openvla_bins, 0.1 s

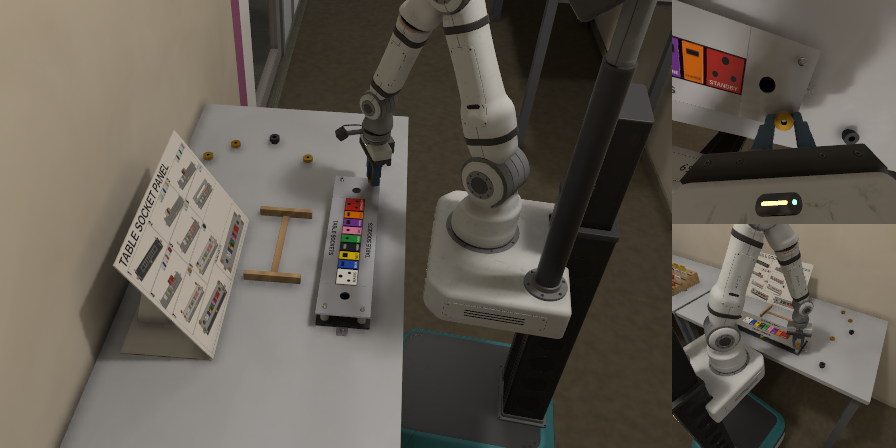R 94 -119 1725, -2 73 68, -28 -66 70, 26. Base. Camera 1145, 1 -73 -68

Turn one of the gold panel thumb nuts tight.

128 128 128 127 161 159 49 128 128 128
